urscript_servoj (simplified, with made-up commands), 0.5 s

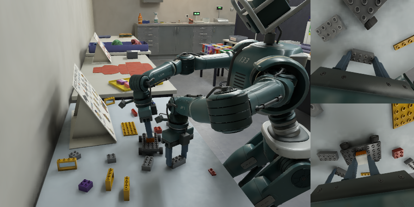R joints 88 -16 -94 46 -81 92 -129, 461 127 69, -17 -3 -99, 20 -98 0, 30. L joints 98 59 -116 128 80 -72 26, 346 226 23, 2 1 -100, -69 -72 -2, 62. Torso joints 292. Base. Camera 309 1005 533, 14 -92 -36, -99 -15 0
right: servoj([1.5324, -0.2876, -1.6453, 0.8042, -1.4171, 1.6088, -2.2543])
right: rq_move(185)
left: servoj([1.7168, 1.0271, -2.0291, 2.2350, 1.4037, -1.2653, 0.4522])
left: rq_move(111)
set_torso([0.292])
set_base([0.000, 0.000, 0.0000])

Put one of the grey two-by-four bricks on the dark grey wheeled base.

right: servoj([1.5076, -0.2849, -1.6617, 0.8087, -1.4334, 1.5756, -2.2553])
right: rq_move(255)
left: servoj([1.7120, 1.0266, -2.0317, 2.2287, 1.4008, -1.2605, 0.4475])
left: rq_move(133)
set_torso([0.291])
